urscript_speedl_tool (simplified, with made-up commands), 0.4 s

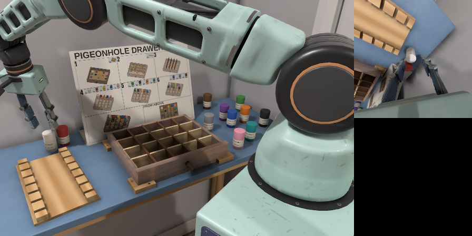R -396 388 744, 4 97 23, -99 0 16, 52. Camera 489, 1 44 90, 100 -2 0

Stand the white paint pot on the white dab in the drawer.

speedl(in_tool([-0.006, -0.012, 0.001, 0.04, 0.00, 0.17]), a=5)
rq_move(159)
